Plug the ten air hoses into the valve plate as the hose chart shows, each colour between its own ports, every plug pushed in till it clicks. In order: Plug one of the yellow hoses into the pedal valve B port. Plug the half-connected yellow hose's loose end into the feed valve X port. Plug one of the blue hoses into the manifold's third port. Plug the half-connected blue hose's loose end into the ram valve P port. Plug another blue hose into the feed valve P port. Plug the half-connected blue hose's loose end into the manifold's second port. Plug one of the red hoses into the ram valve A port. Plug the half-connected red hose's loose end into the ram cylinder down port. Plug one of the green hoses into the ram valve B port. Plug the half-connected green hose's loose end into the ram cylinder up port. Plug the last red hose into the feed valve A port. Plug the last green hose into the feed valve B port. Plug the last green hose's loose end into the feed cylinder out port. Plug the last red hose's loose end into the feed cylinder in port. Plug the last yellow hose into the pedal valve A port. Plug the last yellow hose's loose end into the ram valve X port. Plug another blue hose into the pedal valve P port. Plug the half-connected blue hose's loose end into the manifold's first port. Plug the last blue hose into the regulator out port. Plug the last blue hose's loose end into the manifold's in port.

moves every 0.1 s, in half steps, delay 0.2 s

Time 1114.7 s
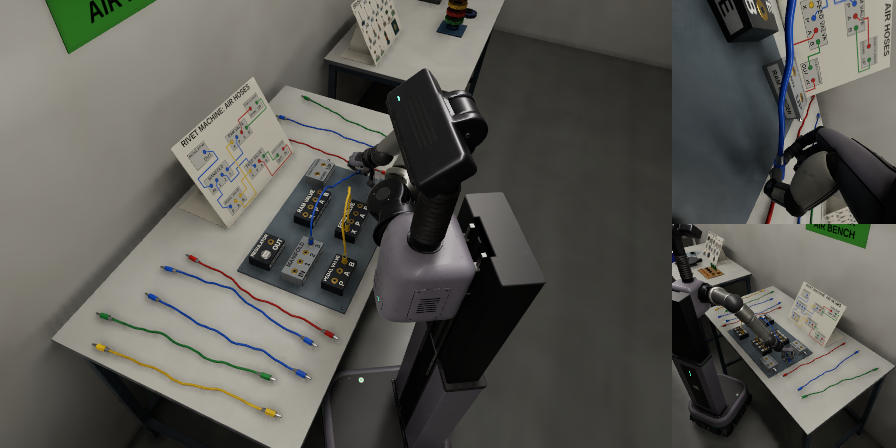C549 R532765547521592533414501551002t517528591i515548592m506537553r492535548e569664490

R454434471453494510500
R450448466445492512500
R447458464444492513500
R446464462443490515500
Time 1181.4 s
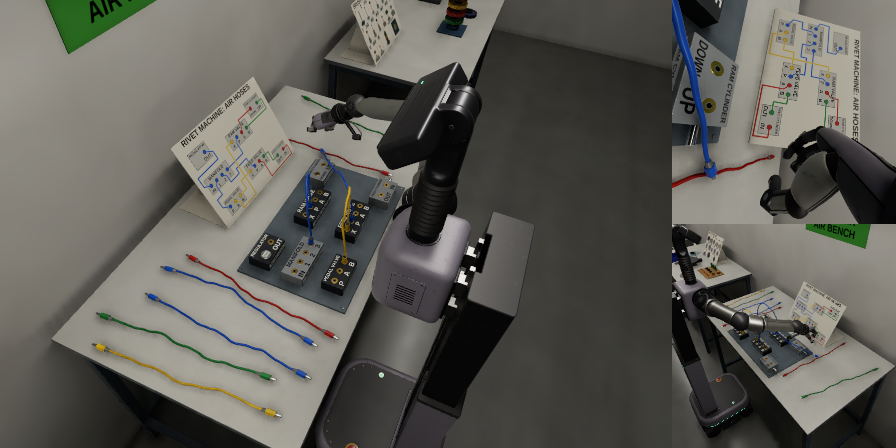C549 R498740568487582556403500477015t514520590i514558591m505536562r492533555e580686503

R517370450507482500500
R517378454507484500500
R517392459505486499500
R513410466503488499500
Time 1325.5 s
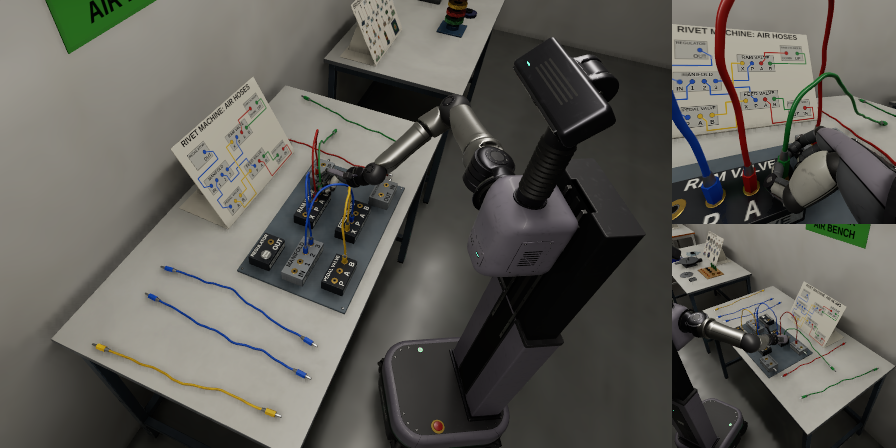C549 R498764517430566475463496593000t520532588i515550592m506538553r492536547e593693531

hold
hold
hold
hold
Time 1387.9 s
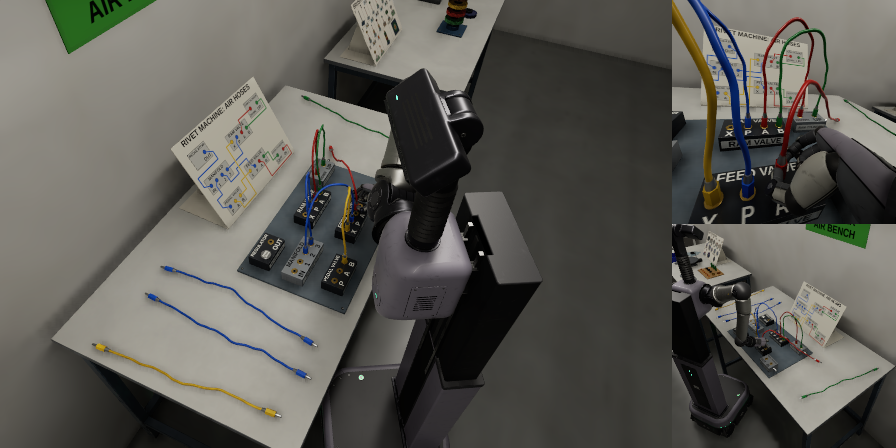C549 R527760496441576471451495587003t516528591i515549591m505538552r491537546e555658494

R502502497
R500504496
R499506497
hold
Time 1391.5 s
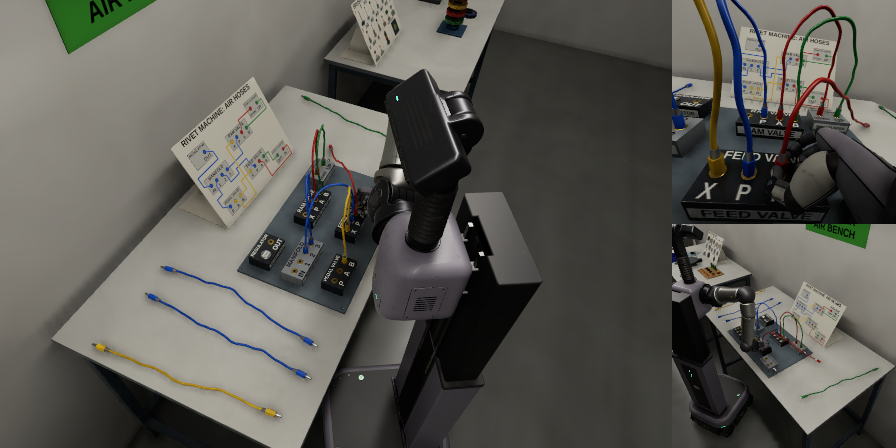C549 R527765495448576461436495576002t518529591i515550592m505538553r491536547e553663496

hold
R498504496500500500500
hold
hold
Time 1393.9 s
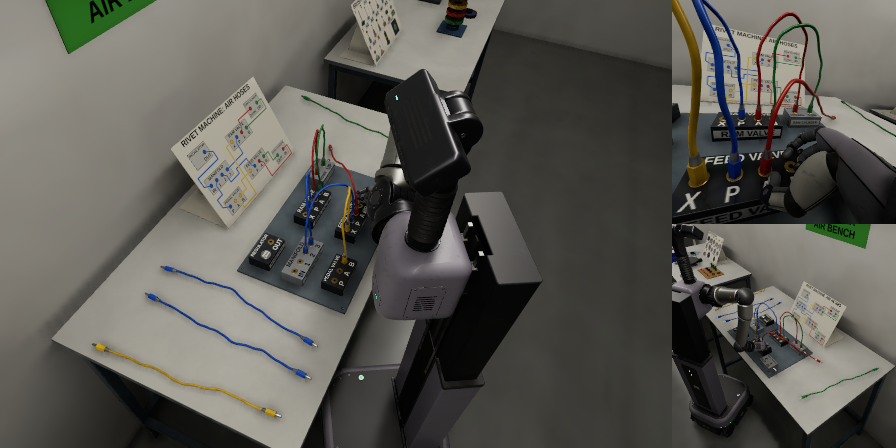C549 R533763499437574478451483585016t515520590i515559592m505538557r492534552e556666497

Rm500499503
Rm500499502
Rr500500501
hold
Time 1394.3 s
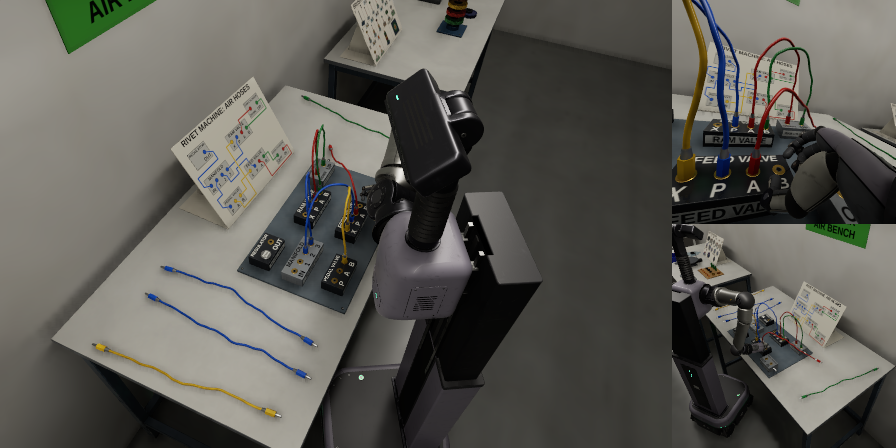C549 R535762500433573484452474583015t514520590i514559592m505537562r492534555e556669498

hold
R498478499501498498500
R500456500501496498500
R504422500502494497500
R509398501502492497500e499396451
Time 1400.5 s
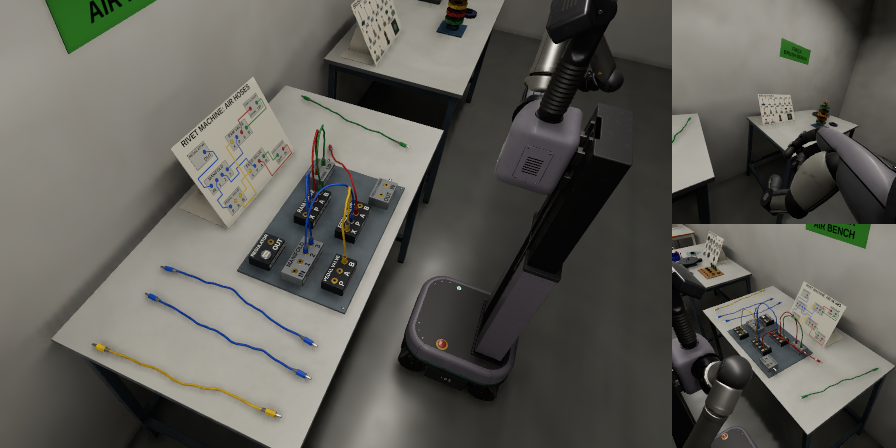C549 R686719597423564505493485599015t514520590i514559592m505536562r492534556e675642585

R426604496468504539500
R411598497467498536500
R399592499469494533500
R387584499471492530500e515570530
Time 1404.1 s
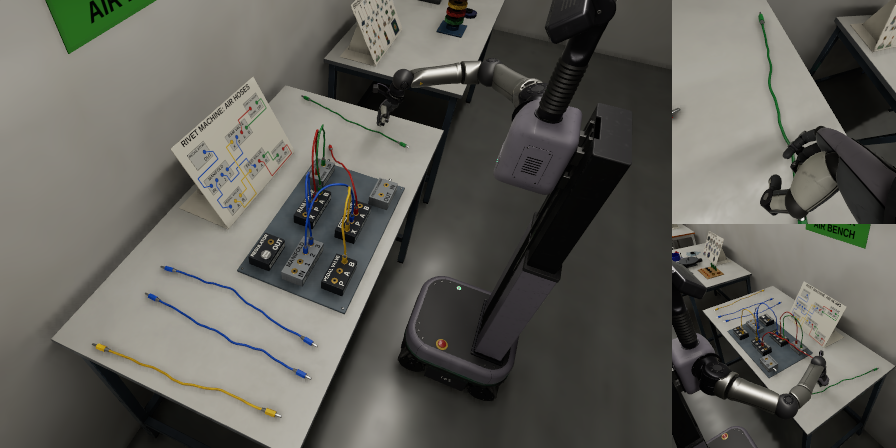C549 R553762602484585449499551586015t514520590i514559591m505536562r492534556e635703601

R559498502518524429500
R562496492516524428500e435488472
R565496484513524429500e438480471
R565496475511524430500e442480469
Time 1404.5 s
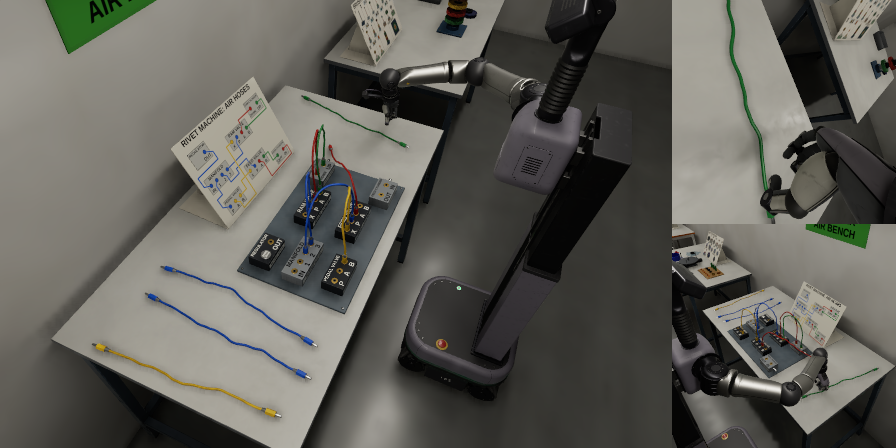C549 R563762604514590459529536589015t514520590i514559591m505536562r492534556e624701597

R561496471509522436500e446482469
R553498468506518441500e447476464
R543498470505516452500e448472465
R534498473503512460500e451474465
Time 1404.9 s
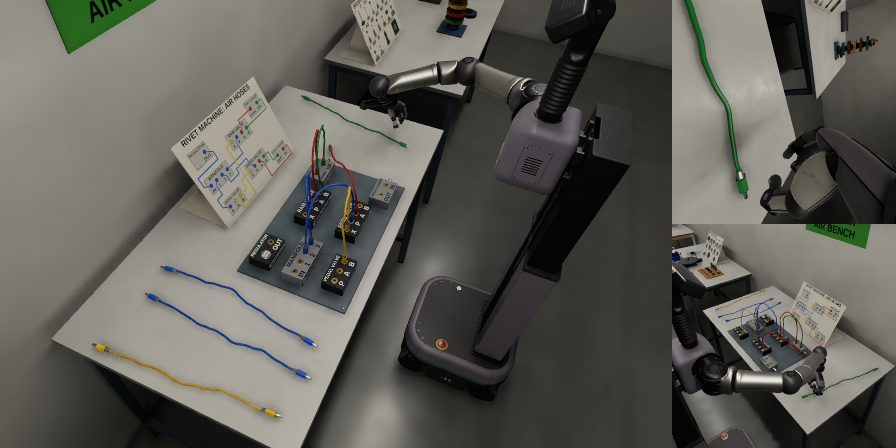C549 R574762601542582460551515585015t514520590i514559591m505536562r492534556e615698592

R524498482503510471500e463482472
Re478492482
R506500494
hold
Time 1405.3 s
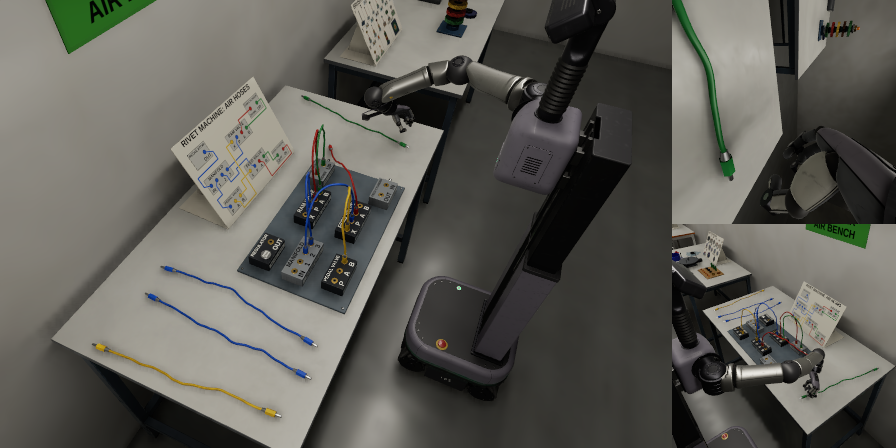C549 R580761597557571458559501581015t514520590i514559591m505536562r492534556e608694587

R502500497
hold
hold
hold
R502498497
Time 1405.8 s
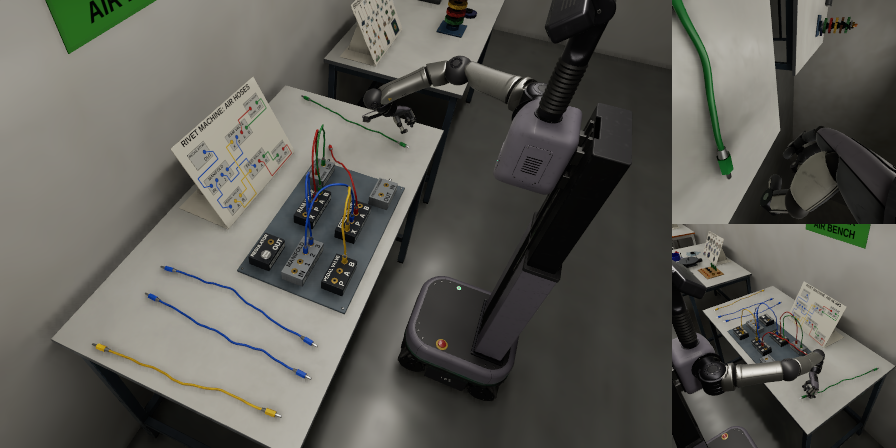C549 R581762596557571458559500581015t514520590i514559591m505536562r492534556e608694587

hold
hold
R502496497
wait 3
R493522489e481508482
R483544481e464520463
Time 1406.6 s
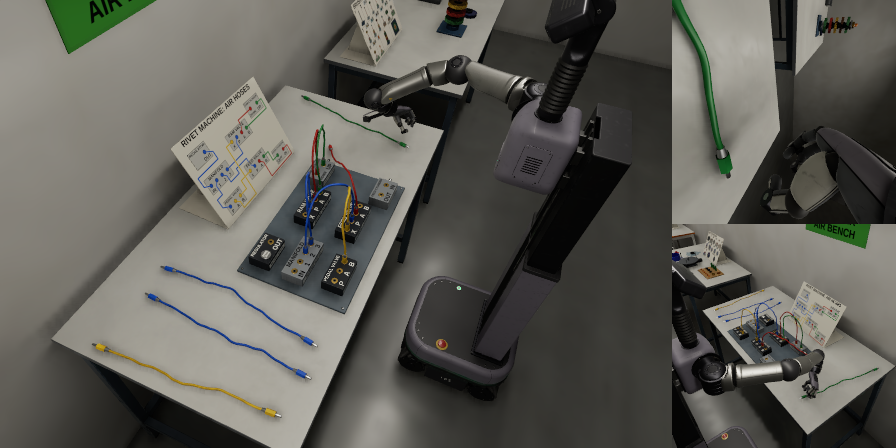C549 R581761596557571458559500581015t514520590i514559591m505536562r492534556e608694587

R476560477e454534448
R475560476502498501500
R482554483
R492546491
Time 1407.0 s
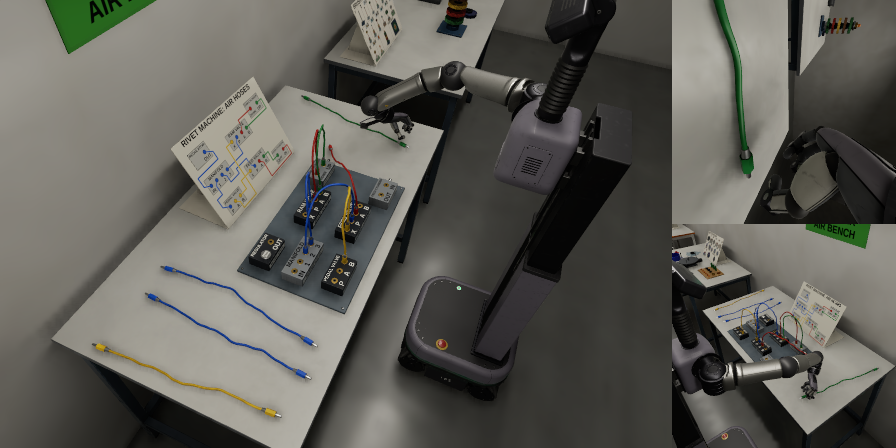C549 R577770594557571458559500581015t514520590i514559591m505536562r492534556e602698580

R498536496
R501528498
hold
R501508498
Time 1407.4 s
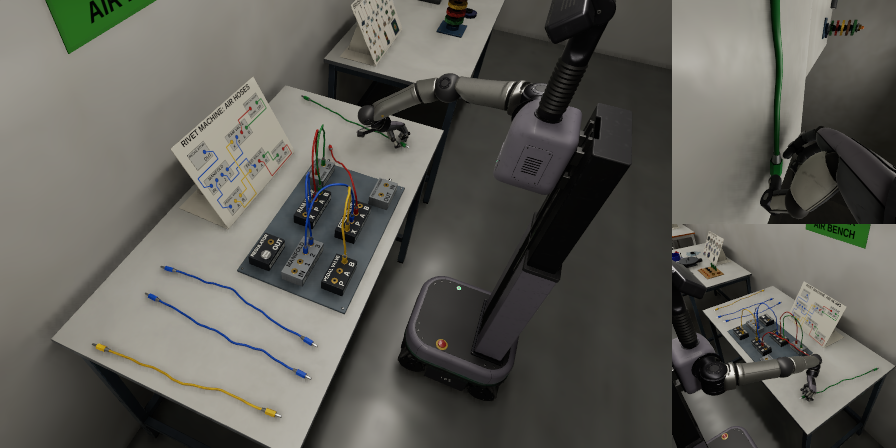C549 R576777593557571459558500581015t514520590i514559591m505536562r492534556e600705576

hold
hold
hold
R501500498t501504501i500496501
R501496498
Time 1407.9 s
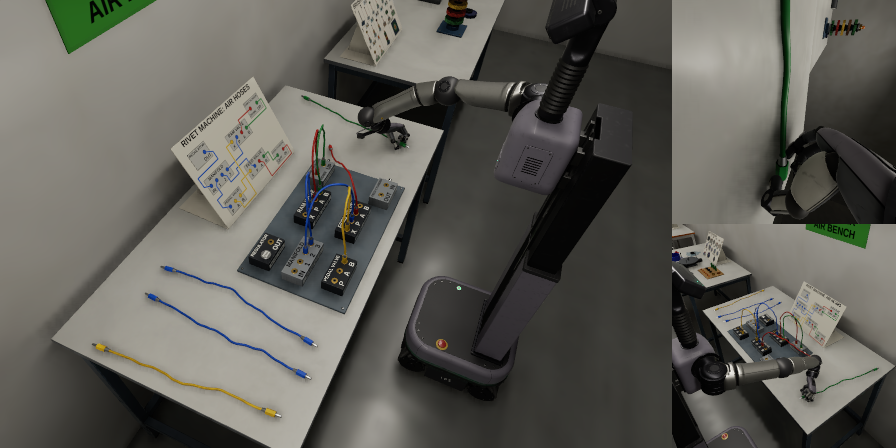C549 R576777593557571459558500581015t514520590i514559591m505536562r492534556e600706575

Rt501504500i501495500
R500496496t501503500i501494500
Ri501494500
Ri500495500
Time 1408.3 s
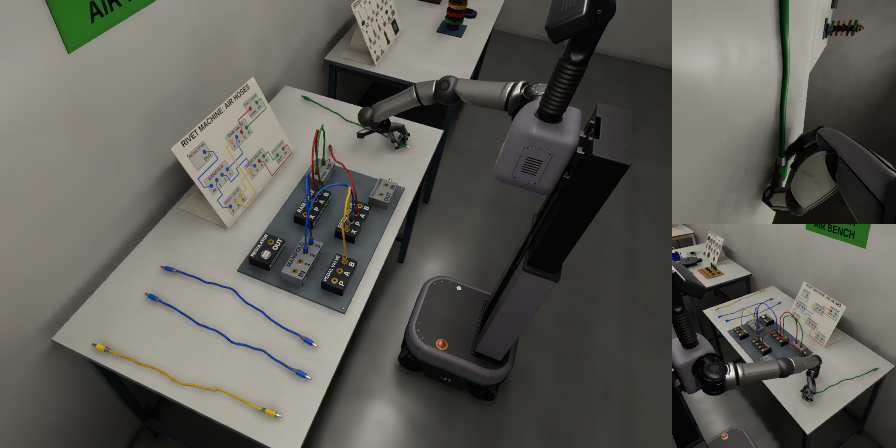C549 R576777593557571459558500581009t514524591i515555592m505536562r492534556e600705576

Rt500502500i501494500
R501498498t500499500i500499500
Rt501509495i502490494m500500499r500500499
Rt502519488i504482486m500500497r500500497
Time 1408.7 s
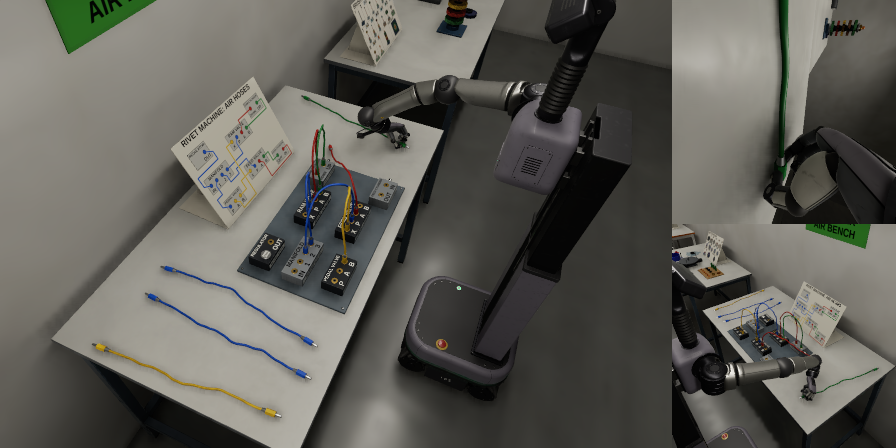C549 R576777593557571459558500581005t515525591i515550593m505536562r492534556e600705576

Rt504526482i506477480
Rt502521487i504481486m500500497r500500498
Rt502518491i504483489m500500497r500500498
Rt500513494i503486492r500500498
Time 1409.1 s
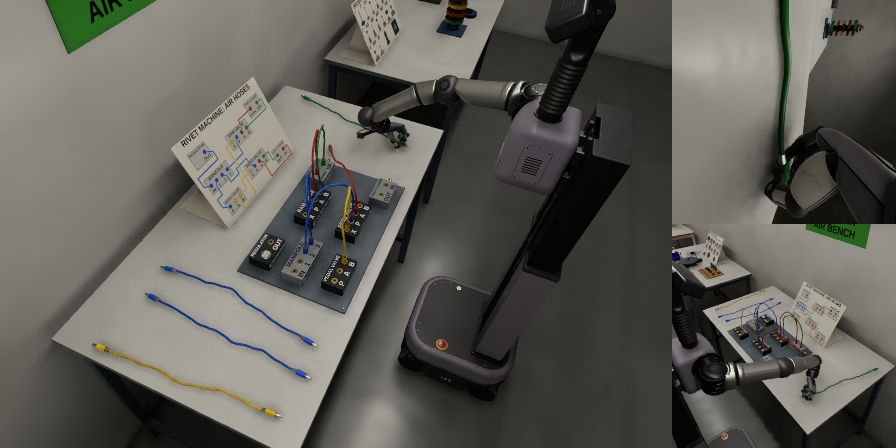C549 R576777593557571459558500581001t516528589i516548591m505536559r492534553e600705576

Rt500510495i502488493m500500497r500500498
Rt500511495r500500498
R501488498
R501470498t501513494i502486492m500500498r500500498
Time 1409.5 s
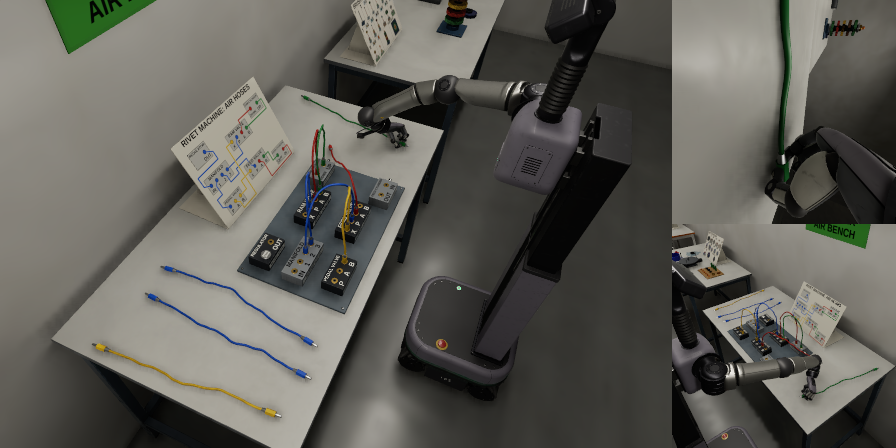C549 R576777593557571459558500581002t515528590i517548592m505536555r492534550e600705576

R501448498494500506500t501511494i501488492r500501498
R503432499482500515500m500501498e530420552
R504428498469500526500t501513493i503487491e546412564
R506436497457500535500t501516492i503484490m500501499r500501499e561422570
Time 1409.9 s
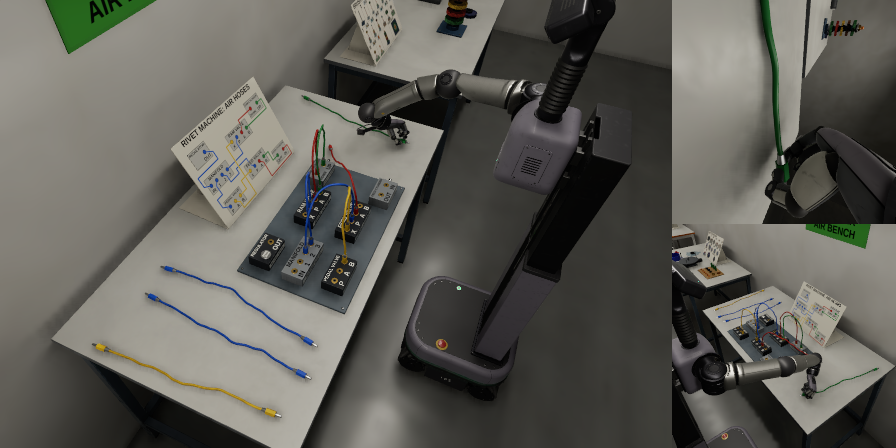C549 R576771593555572457558504581002t515528590i515548591m505537553r492535548e602698581

R507448495449500540500t502518489i504482487e572442567
R506456497445500542500t502521487i504480485
R506460497445502542500t503523485i505479482
R506462497445502542500t503525483i505477480
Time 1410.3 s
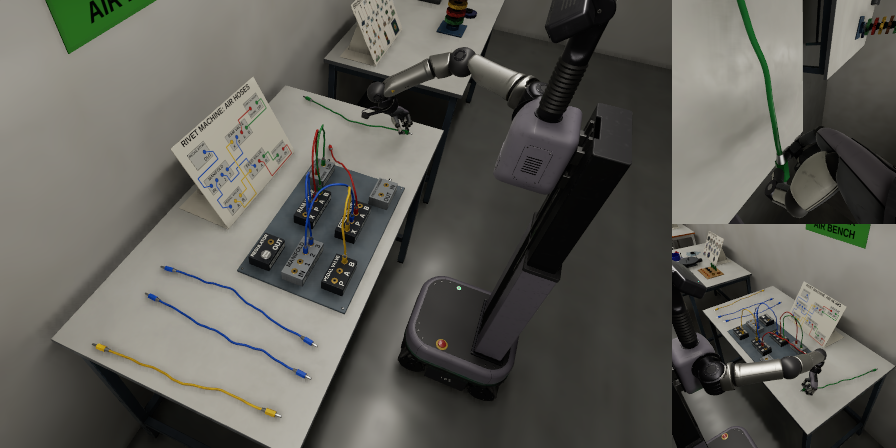C549 R577760592538566436552542574002t515528590i516548592m505538552r492536547e613686592

R506464494443502543500t503521486i505479483r500501499
R507464495443502543500t501517490i504482487m500501499
R508464493443502543500t500513493i503486491m500501498r500501499
R510462494444502541500t499511495i502488493m500500499
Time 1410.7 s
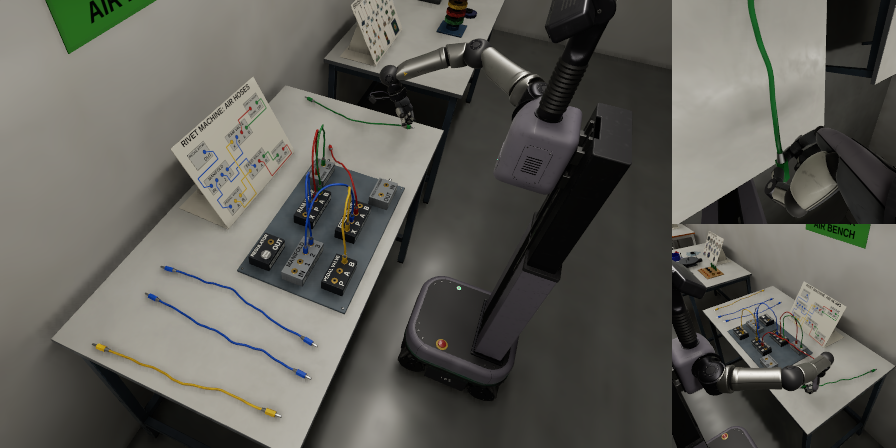C549 R577755591525552418540571557002t517528590i515548591m505538552r492536546e626685599

R513458489446504541500
R517448487447504539500
R529432478459508531500
R543410465474510522500t502513493i501487491m500500501r500499501
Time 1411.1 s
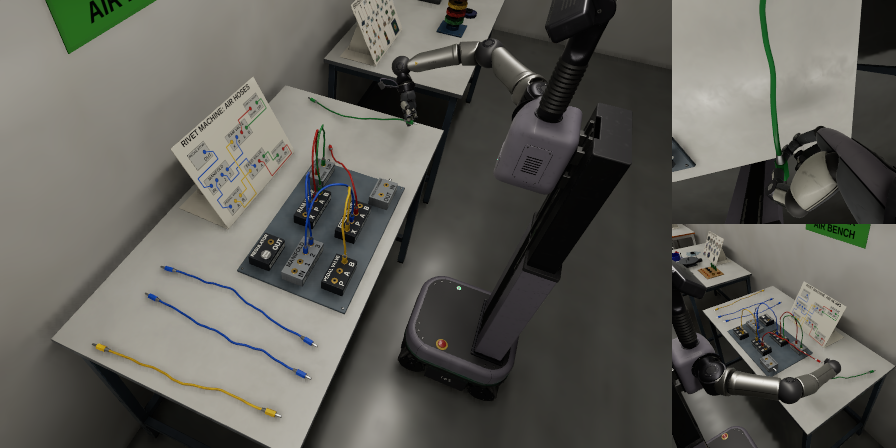C549 R579746589513525404519594527002t514528590i518548592m505538551r492537546e637687603

R553392452488512512500t502511494i500488492
R559384439497510505500t503514493i502485490
R556384431499510502500t502517491i504483488
R552384426500510500500t502519489i505481486
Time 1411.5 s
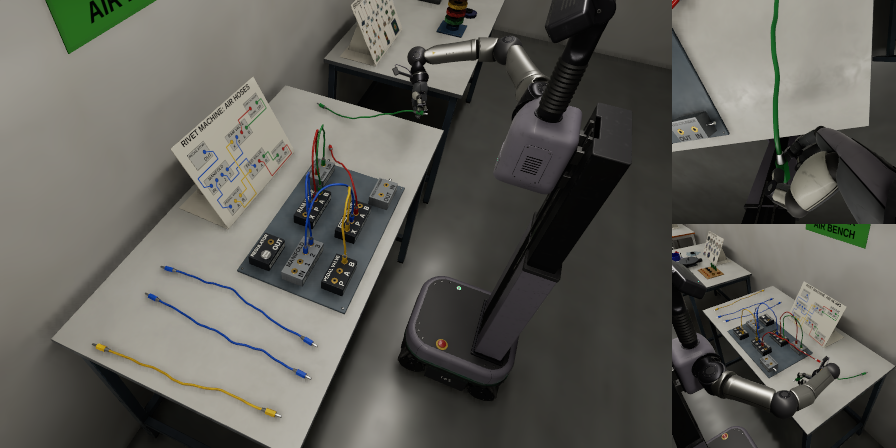C549 R586731582505518402513597519002t516528590i515548592m505538552r492536547e654685606

R548388421499510497500t502521486i505480483
R541394413501512498500t502523484i506478480
R531406402501516498500t502524483i506477479
R518420390500522500500t502524484
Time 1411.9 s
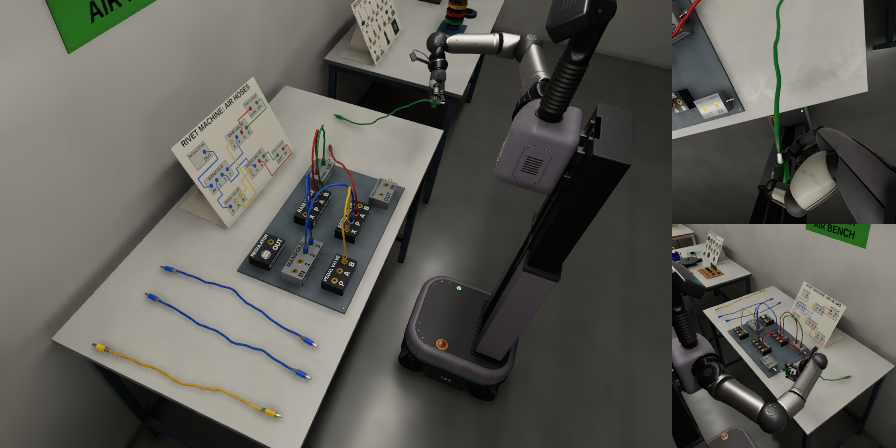C549 R595711568498519402514597518001t517529589i515548591m505538552r492536547e667684605

R498442383500526500500
R480464380500530500500
R461488380498534499500
R447506384498534499500
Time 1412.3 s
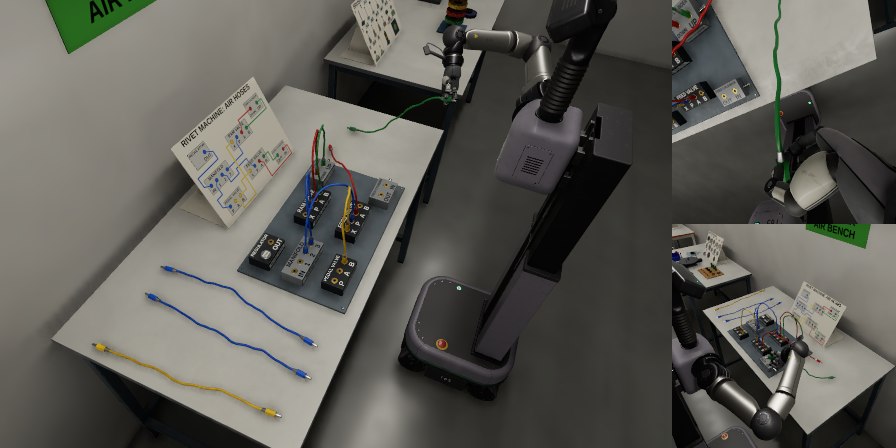C549 R594701549483519403517597516001t517529589i515548592m505538552r492536547e670683604

R436522391500536500500
R429532396500534500500
R423542402499534502500e408470500
R420548407497534505500
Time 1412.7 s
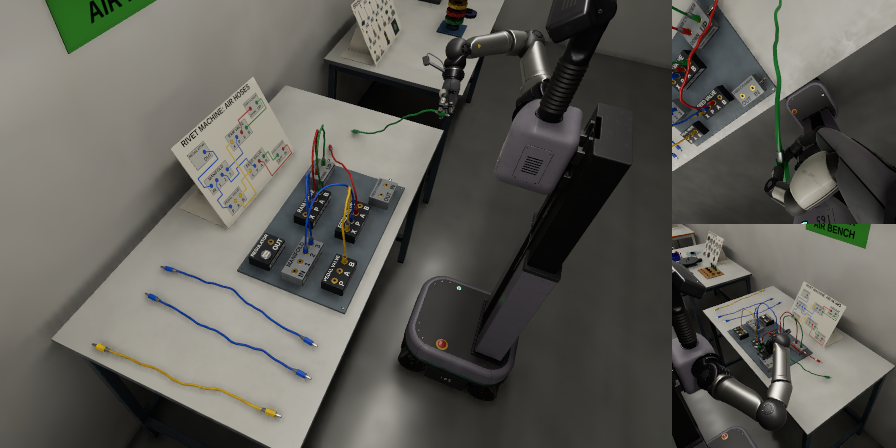C549 R585704533467519408520597513001t517529589i515548592m505538552r492536547e661678605

R418554415496534511500
R418560422493532517500
R424560432492530521500e402484478
R431558444492524525500e410494476
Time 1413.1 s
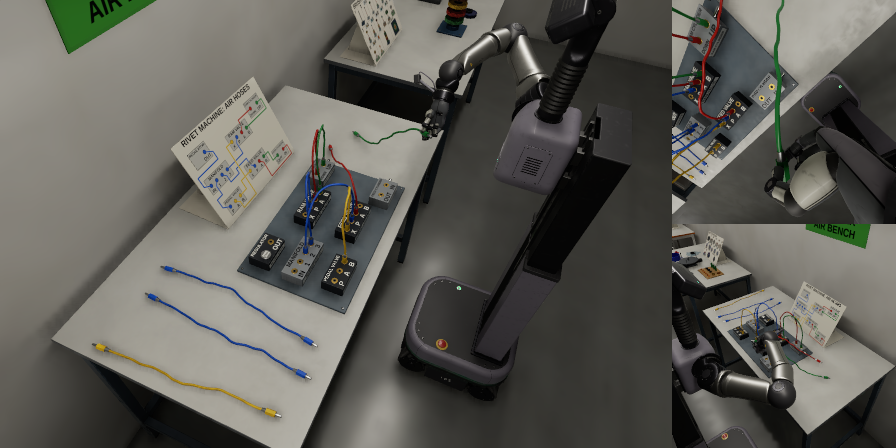C549 R571712519449515415517598507001t517529589i515548591m505538552r492536547e644673603

R439554453492522525500e419504476
R452550463506514529500
R461544468526512531500
R467536476545508533500
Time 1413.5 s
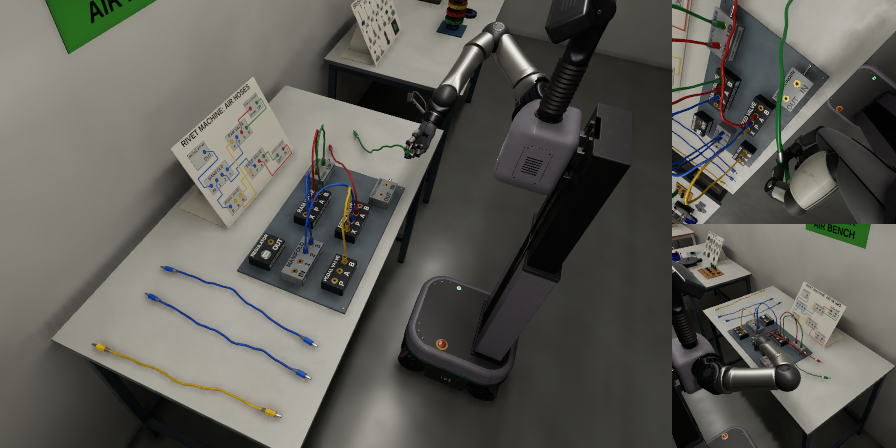C549 R559722511437504422502600504001t517529589i515548591m505538552r492536547e630673599

R471526483557508533500t501523485
R475520488563506532500
R478518490565504528500
R482516492566502527500
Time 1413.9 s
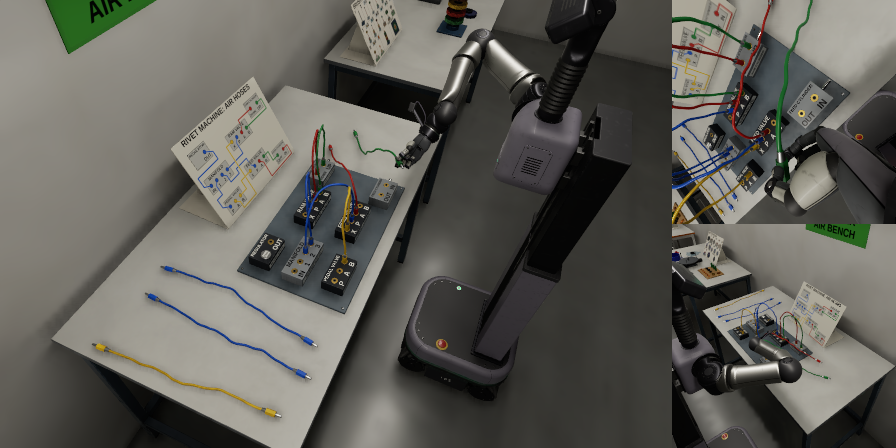C549 R555727509433514427486594531001t517529589i515548591m505538552r492536547e619676594

R483516493568500523500
R486516492569500521500t500522485
R486518492569500521500t500520487i506478481
R490514494553500517500t499518490i505480484
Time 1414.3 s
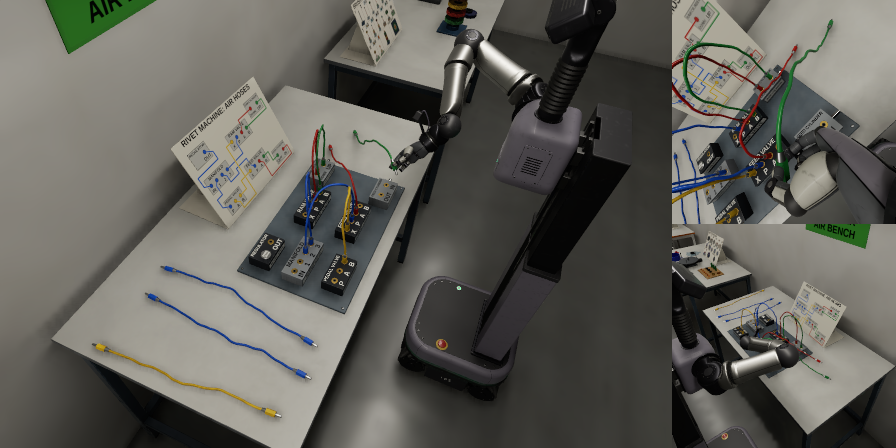C549 R551731508429533437473569567001t516529589i515548591m505538552r492536547e608671584

R493508496532500509500t499514493i504483488r500501499
Rt498509496i503487491m500500499
R500500500504500500500
Rm500500501
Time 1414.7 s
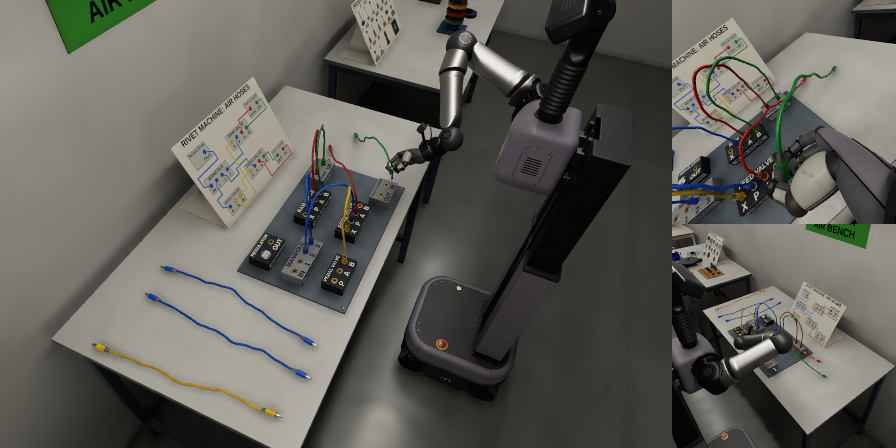C549 R550733508427540444470554578002t515528590i515547592m505538552r492537546e601668575

hold
hold
hold
R501500498
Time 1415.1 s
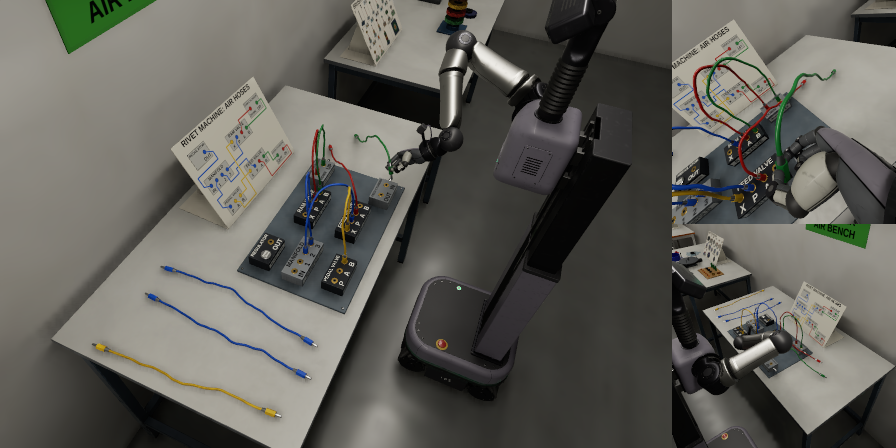C549 R550733508427540444469554579003t514527590i515547591m505538553r492537546e601668575

R501502498
hold
hold
hold
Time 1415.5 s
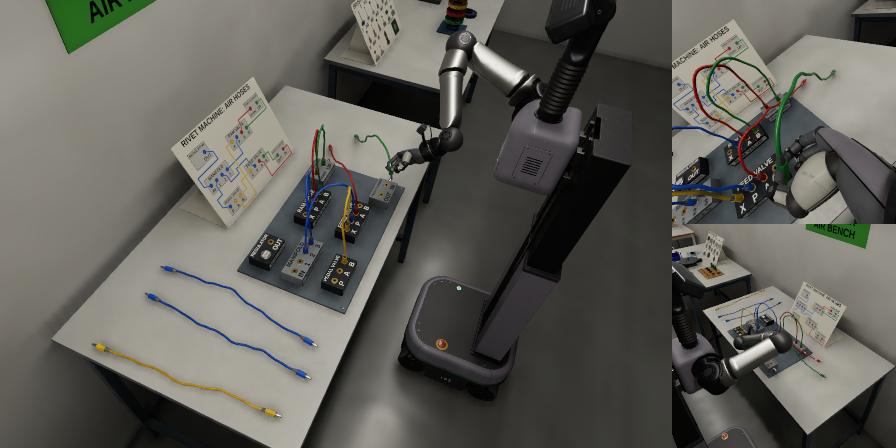C549 R550733508427540444470554579003t514527590i515547591m505538553r492537546e601668575

Rt501511495r500499501
hold
hold
R499500497504500500500
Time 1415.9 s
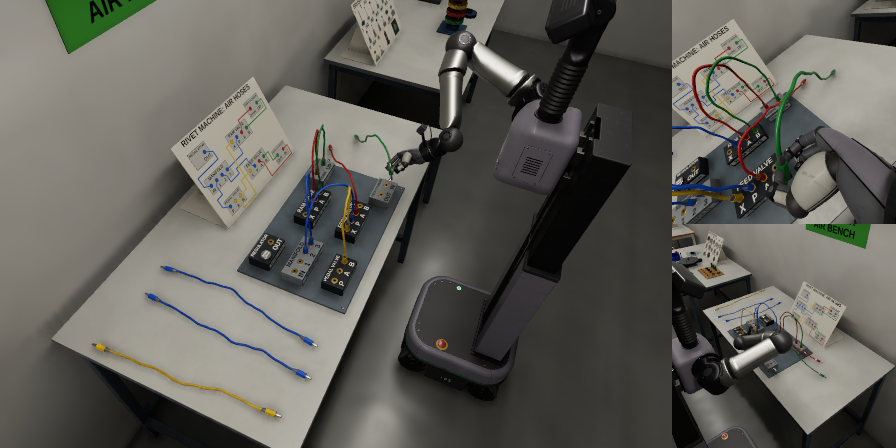C549 R550733508427540444470554579003t514527590i515547591m505538553r492536547e601668575

R495504497522500506500
R490512494544500512500
R485518494561498515500
R480524491568498514500
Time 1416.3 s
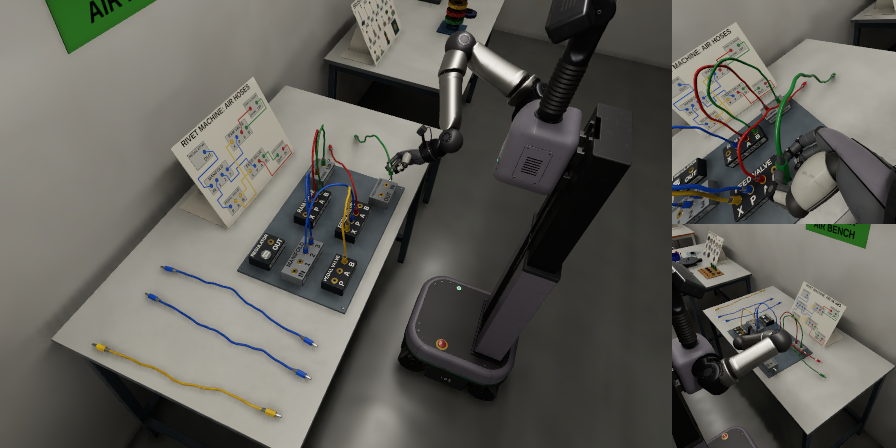C549 R549734508426544448468545583003t514527590i515547591m505538553r492536547e599667571

R474534489565500512500
R468546488557502513500
R458562485539504509500
R452572484520506505500
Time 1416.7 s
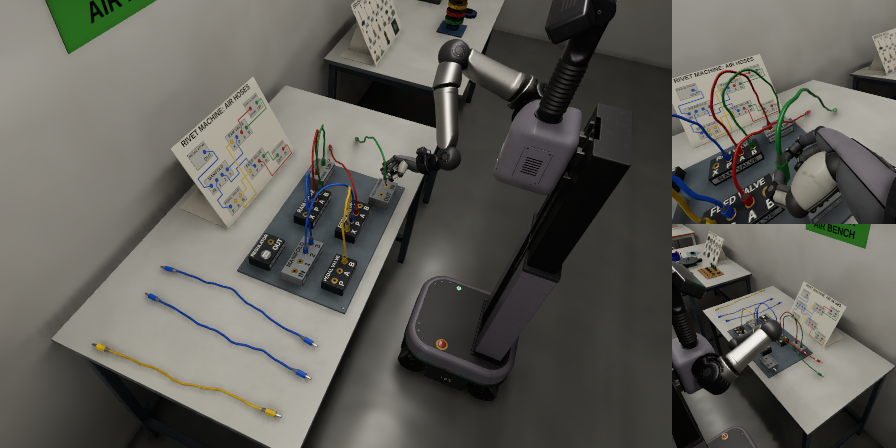C549 R545740507423554466466509593003t514527590i515547591m505538553r492536547e591668554

R455570486506508501500
R463558488502508501500t502514493i503486490
R479536492t502517491i504483488
R489518496i504484488
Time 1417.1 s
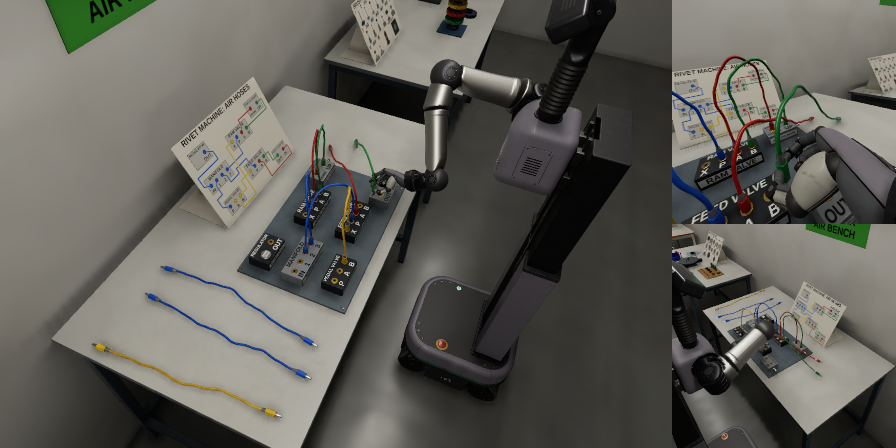C549 R537751505420555474469500595003t514527590i516547591m505538553r492536547e587677545

Rt501512494i503487491m500500499r500501499
R500500500t501511495i503488492
hold
Rr500500501
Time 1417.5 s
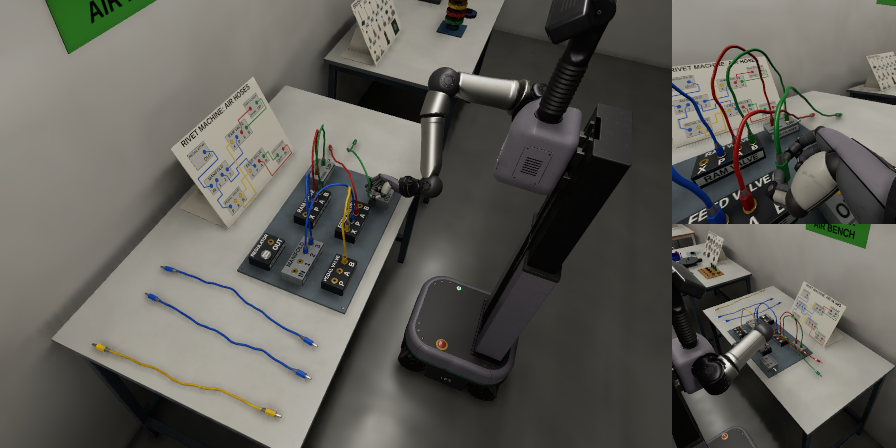C549 R536753505420555475470500595003t515527590i515547591m505538552r492537546e586680544

hold
hold
R502498501
hold
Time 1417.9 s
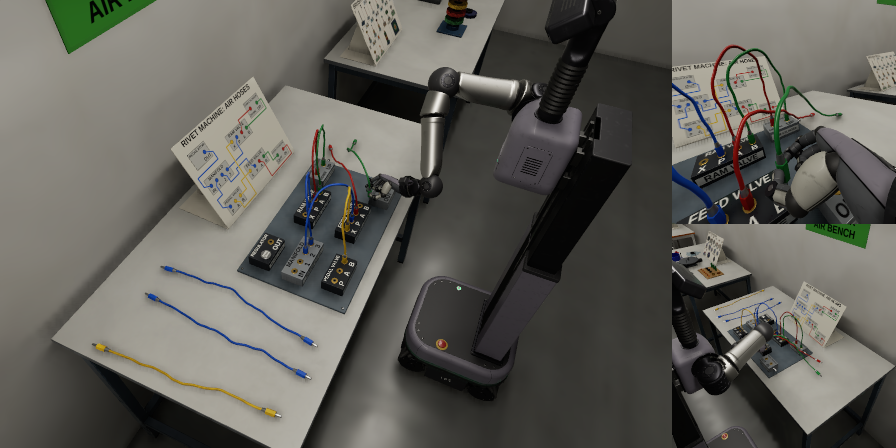C549 R536753504420555475470500595003t515527590i515547591m505538552r492537547e586679544

hold
R500498500
hold
hold
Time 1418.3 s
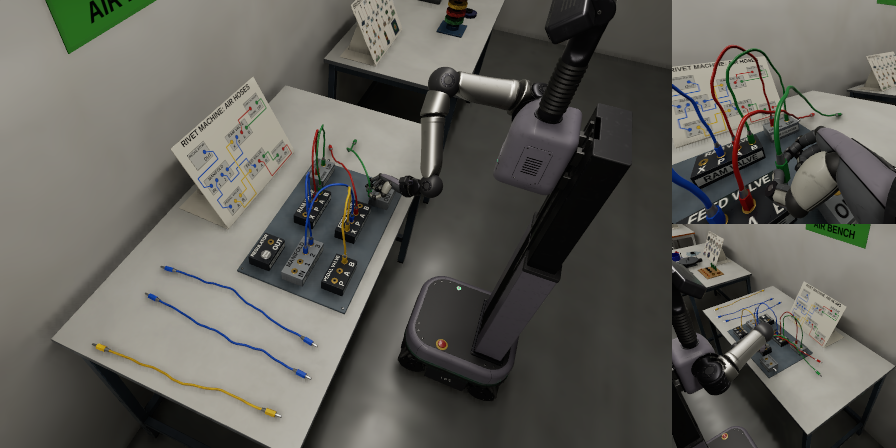C549 R536753505420555475470500595003t515527590i515547591m505538552r492537547e586679544

hold
hold
hold
hold
R489508496502500504500
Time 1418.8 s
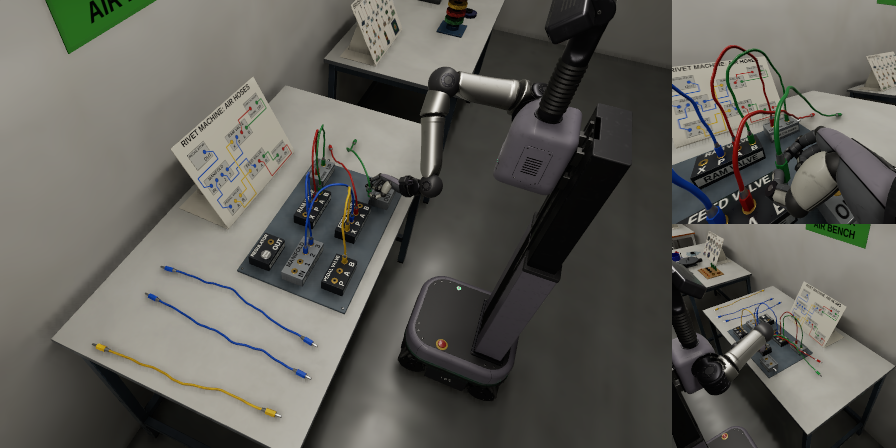C549 R536753505420555475470500595003t515527590i515547591m505538552r492537547e586679544

R475518495505500507500e496536495
R467526493507500511500e496556500
R466528494507500511500e496560502
R477520496e497542501
